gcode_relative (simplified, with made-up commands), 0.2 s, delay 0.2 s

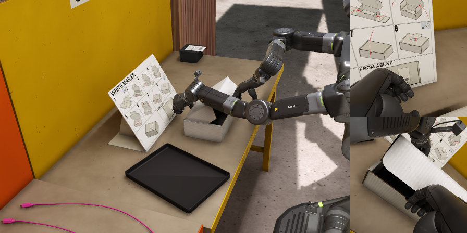R 436 20 926, -5 0 -100, 100 0 -5, 49, tips 15 15 124, 21 79 126, 4 79 125, -13 79 122, -27 81 109. L 714 11 870, -7 -58 -82, -100 0 9, 24, tips 15 -28 124, 21 -67 126, 4 -67 125, -12 -68 122, -28 -70 109. Base. Camera 93 1512 1810, 35 -78 -52, -92 -39 -5

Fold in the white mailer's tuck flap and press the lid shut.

T1 G91 G1 X12.9 Y0.8 Z-11.4 A0.3 B-6.0 C-0.1 S51.2
T2 G91 G1 X0.0 Y0.0 Z0.0 A0.0 B0.0 C0.0 S32.1
T2 M100 (thumb) 0.0 1.0 -0.4
